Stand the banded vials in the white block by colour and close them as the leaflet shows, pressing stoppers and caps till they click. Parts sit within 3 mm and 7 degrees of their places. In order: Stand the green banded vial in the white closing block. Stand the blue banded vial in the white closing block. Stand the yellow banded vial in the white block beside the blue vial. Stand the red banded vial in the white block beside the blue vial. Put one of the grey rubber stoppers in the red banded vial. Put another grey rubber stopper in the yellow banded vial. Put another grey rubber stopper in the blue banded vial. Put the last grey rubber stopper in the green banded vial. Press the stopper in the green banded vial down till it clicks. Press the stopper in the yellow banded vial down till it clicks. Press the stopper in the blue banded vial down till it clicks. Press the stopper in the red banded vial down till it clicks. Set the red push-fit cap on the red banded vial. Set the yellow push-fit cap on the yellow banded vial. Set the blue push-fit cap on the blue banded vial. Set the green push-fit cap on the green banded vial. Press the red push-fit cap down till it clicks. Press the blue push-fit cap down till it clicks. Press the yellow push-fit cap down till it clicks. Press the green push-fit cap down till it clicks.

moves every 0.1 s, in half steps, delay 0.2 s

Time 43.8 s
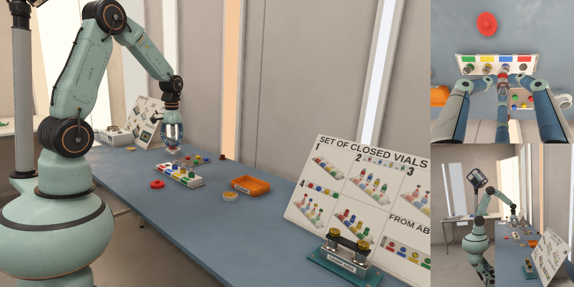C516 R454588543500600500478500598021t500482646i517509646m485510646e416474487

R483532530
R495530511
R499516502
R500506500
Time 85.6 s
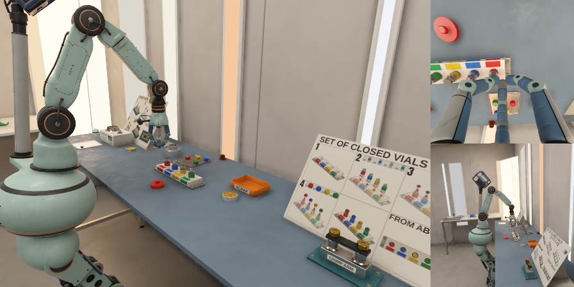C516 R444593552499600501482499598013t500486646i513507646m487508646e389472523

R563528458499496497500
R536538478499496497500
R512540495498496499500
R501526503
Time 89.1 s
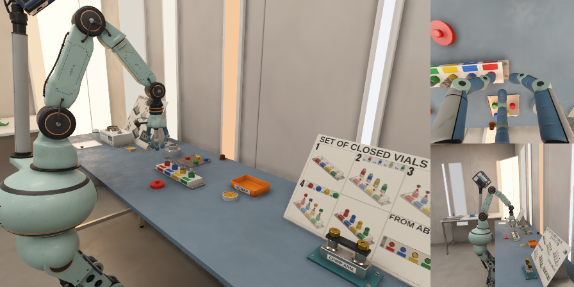C516 R432596559501600500488500599028t500478647i519511646m481511646e383470525

R412502556500508500500
R409502557499508502500
R412502556501506503500
R411502558501506503500
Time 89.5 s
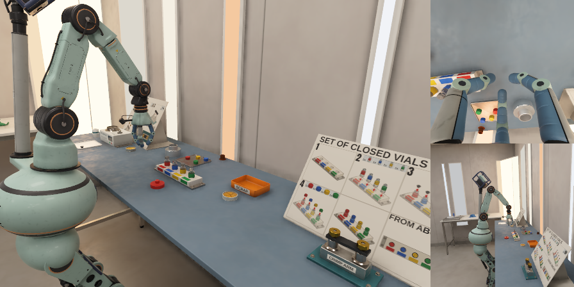C516 R412596572501600499494501600028t500478647i519511646m481511646e377469526

R412502556502508501500
R412502556502508501500
R411502558501508503500
R410504560501508503500
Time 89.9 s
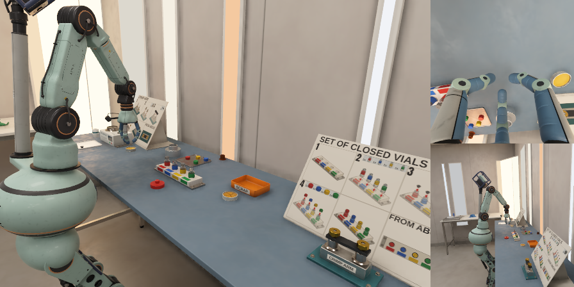C516 R395597582501600499499501600028t500478647i519511646m481511646e373469529

R412504559501508503500
R409502557501508503500
R412502556502506501500
R412502556502506501500
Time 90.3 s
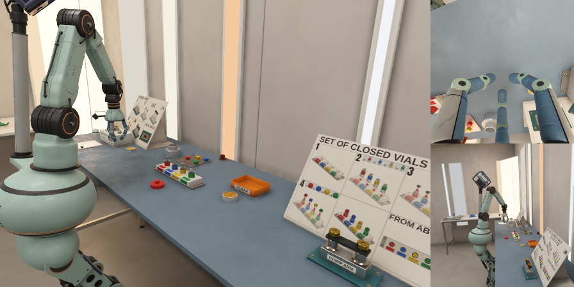C516 R373597596500600499505501600028t500478647i519511646m481511646e368472538

R412502556501508503500
R411504558501508503500
R413504557502508501500
R411502558500508500500
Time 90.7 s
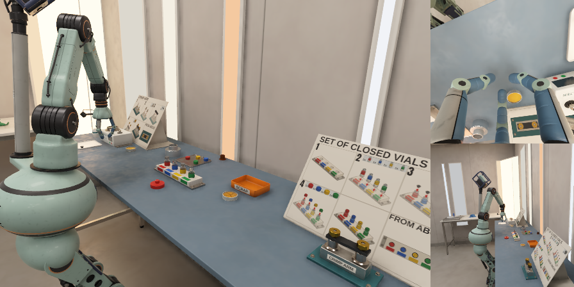C516 R353597608500600500511500599028t500478647i519511646m481511646e361476548

R409502557499506502500
R411504558501506503500
R411506558502508501500
R414512556502508501500
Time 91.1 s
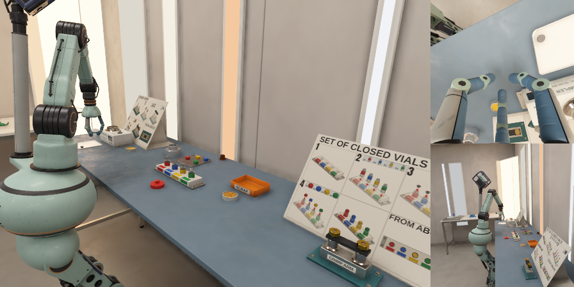C516 R333598621500600499516501599028t500478647i519511646m481511646e352483558

R426526546502508501500
R442540536502508501500
R468546520502508501500
R489544508501506503500
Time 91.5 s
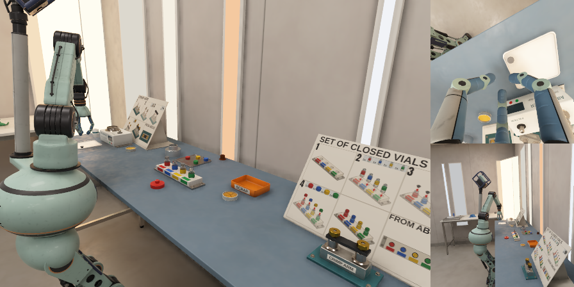C516 R316602632501600499523500597028t500478647i519511646m481511646e343492567

R499526502501504503500
R500510500
hold
R501502498
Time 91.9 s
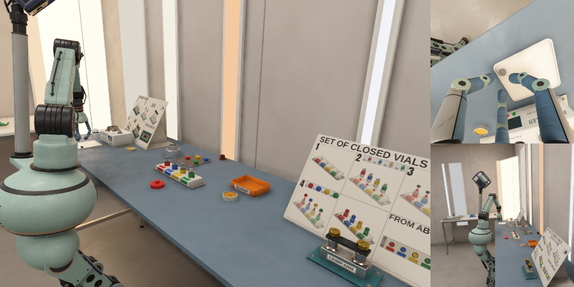C516 R313609634500600500527500596028t500478647i519511646m481511646e341496570

hold
hold
hold
R500514500
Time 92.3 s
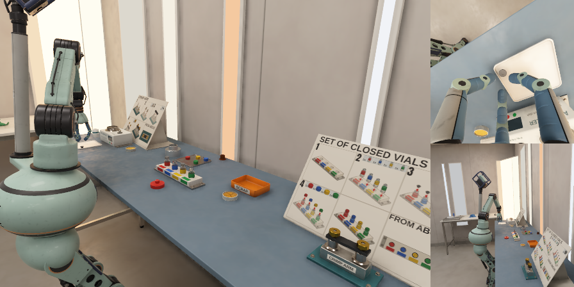C516 R313609634499600500527500596028t500478647i519511646m481511646e341496570

R502528501
R502534501
R500532500
R500532500
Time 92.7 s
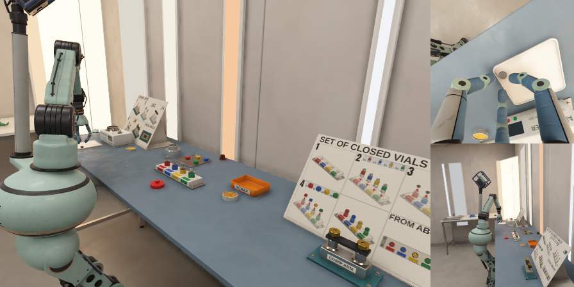C516 R313613634499600500527500596028t500478647i519511646m481511646e341497571

R500530500
R500520500
R500508500
Rm500500501
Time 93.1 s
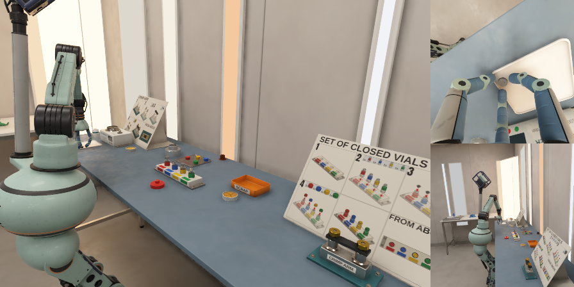C516 R313619634499600500526500596028t500478646i519511646m481511646e340501574

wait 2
R500506500t500504501i496498501m503498501
R500504500i496498500
Rt500505500i496498500m504498500
Rt500506500i495497500m505497500
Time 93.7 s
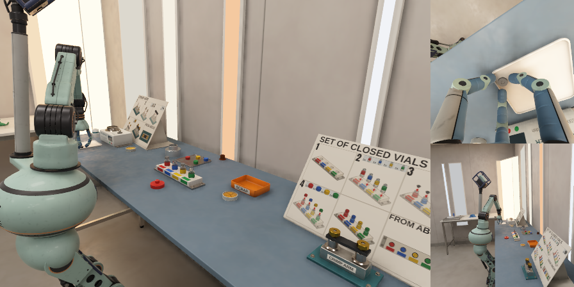C516 R313619634500600500527500596025t500479647i518510647m482510647e340501574

Rt500506500
R500502500t500504500i495497500m504497500
R500494500t500501499i496498498m504498498
R500482500t500505497i492495495m509495495
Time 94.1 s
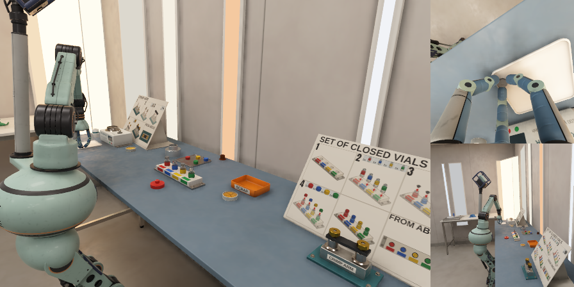C516 R313619634499600500527500596015t500485647i514508648m486508647e340501574

R500462500501496498500t500508495i489494493m511493493
R504444497500494500500m510494494
R517428488500494500500t500505497i493496496m507496496
R533422478500494500500t500504499i494497497m506497497
